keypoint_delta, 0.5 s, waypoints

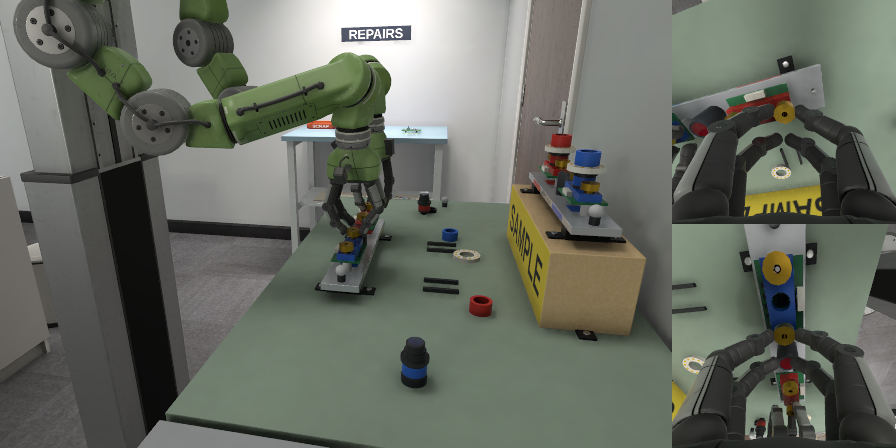R 33 277 805, 4 99 12, -96 0 29, 20, tips 18 -17 147, 18 19 146, -18 15 145, -18 -13 145. L 77 279 945, 6 100 -4, 49 1 87, 19, tips 19 18 147, 18 -17 147, -18 -9 144, -18 9 144. Base. Camera 366, -1 33 95, 100 2 0

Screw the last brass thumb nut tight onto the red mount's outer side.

R501500497486501462556501488t501503499i500496499m500500500r500500500 L493501502488498445477498516t500498499i500504498m500494501r500506502 B500500500
